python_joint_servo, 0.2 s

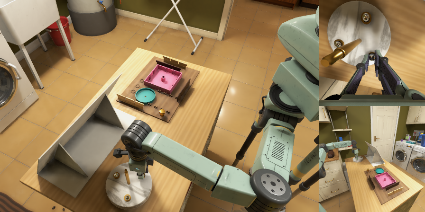R joints -50 103 86 97 76 93 -23, 745 1 61, 0 0 -100, -43 -90 0, 14. Torso joints 599. Base. Camera 792 363 861, -19 -62 -76, -96 29 0
arm.servo_j([-0.871, 1.802, 1.494, 1.692, 1.332, 1.616, -0.395])
arm.gripper.move(0.014)
torso.move(0.599)
base.move(0.000, 0.000, 0.000)

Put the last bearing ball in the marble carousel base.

arm.servo_j([-0.873, 1.793, 1.503, 1.699, 1.342, 1.606, -0.397])
arm.gripper.move(0.009)
